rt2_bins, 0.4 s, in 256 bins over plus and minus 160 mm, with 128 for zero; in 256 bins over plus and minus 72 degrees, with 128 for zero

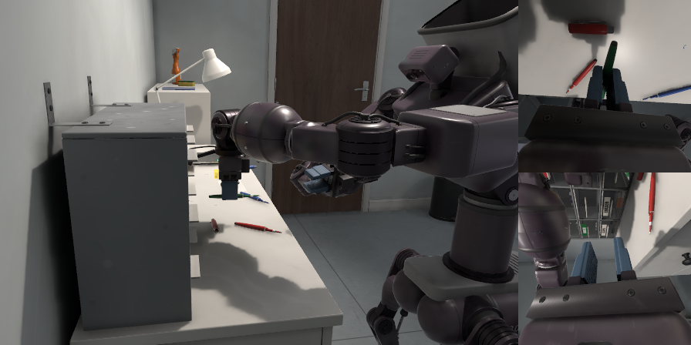R 608 68 117, 96 27 -10, -2 -26 -96, 27. L 806 29 79, 0 0 -100, -9 -100 0, 10. Camera 911 946 392, -18 -95 -27, -98 18 2

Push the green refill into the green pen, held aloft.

0 126 128 128 128 128 128 183 124 106 86 128 128 128 254
